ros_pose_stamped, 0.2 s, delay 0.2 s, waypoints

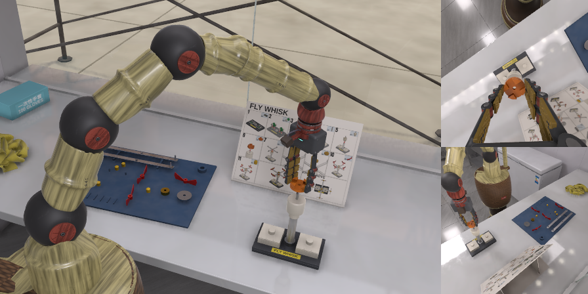R 546 -428 267, 0 0 -100, 46 89 0, 49. Base. Camera -560 -587 1094, 78 29 -55, 37 -93 4
pose: {position: {x: 0.5456, y: -0.4282, z: 0.2666}, orientation: {x: 0.239, y: 0.971, z: -0.001, w: 0.001}}
gripper: {position: 0.0491}
base: {forward: 0.0000, left: 0.0000, turn_left: 0.000}

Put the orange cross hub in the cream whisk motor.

pose: {position: {x: 0.5456, y: -0.4282, z: 0.2586}, orientation: {x: 0.241, y: 0.970, z: -0.001, w: 0.002}}
gripper: {position: 0.0417}
base: {forward: 0.0000, left: -0.0004, turn_left: 0.000}
